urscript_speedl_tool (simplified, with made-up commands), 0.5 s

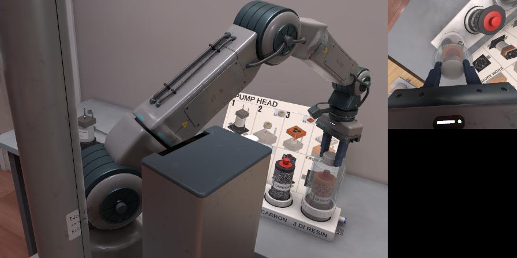R 403 466 823, 1 100 1, -39 0 92, 43. Base. Camera 1497, 2 44 90, 100 -6 0

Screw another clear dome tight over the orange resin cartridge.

speedl(in_tool([0.000, 0.000, 0.000, -0.01, 0.00, 0.97]), a=5)
rq_move(177)
set_base([0.000, 0.000, 0.002])
